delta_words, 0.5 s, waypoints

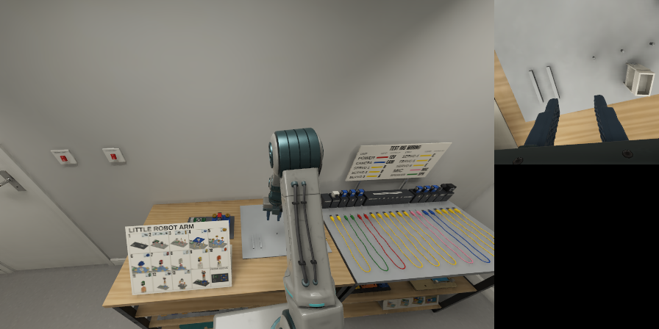R 129 678 516, -1 100 0, 100 1 -8, 39. Base. Camera 857, 0 57 82, 100 0 0

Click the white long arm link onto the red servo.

R right 111 down 16 near 26 tipaway 0 B501500500
